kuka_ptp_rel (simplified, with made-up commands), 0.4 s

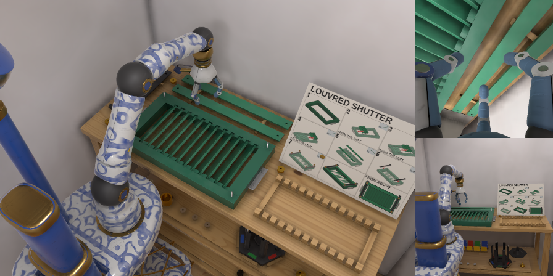R joints -3 29 -4 81 2 71 -1, 570 1 113, 0 0 -100, 100 0 0, 69, tips 0 -43 147, 37 21 146, -37 21 147. Torso joints 458. Base. Camera -328 -629 1220, 51 36 -78, 54 -84 -3

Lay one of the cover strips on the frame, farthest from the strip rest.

PTP_REL {A1 5.80, A2 12.15, A3 -0.50, A4 -17.05, A5 1.20, A6 4.95, A7 -5.38}
GRIP(70.3)
